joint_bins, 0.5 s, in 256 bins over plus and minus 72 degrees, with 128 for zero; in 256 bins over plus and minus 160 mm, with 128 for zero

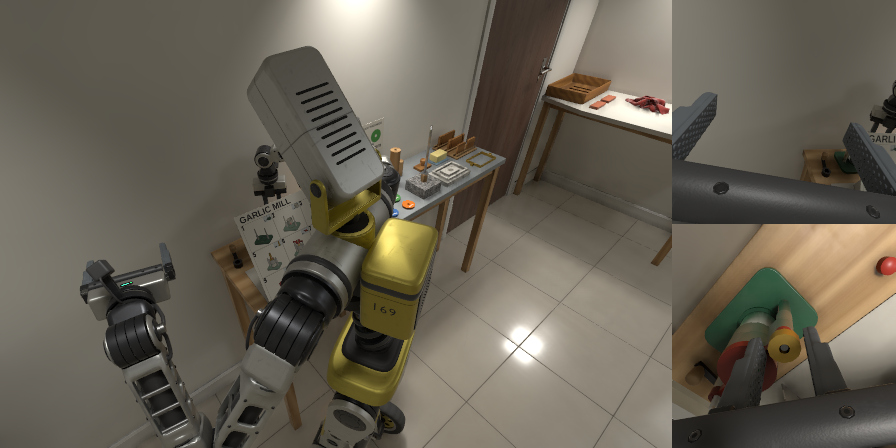R joints 97 56 -114 83 96 -73 -96, 487 -361 134, 0 0 -100, -86 -51 0, 34. L joints 18 31 28 143 -104 76 -6, 396 219 439, 79 -62 -7, -62 -78 -8, 110. Torso joints 480. Base. Camera -168 489 898, 33 -70 -63, -91 -41 -3

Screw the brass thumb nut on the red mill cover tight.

128 128 128 128 128 128 127 27 128 128 128 128 128 128 128 255 128 128 128 128
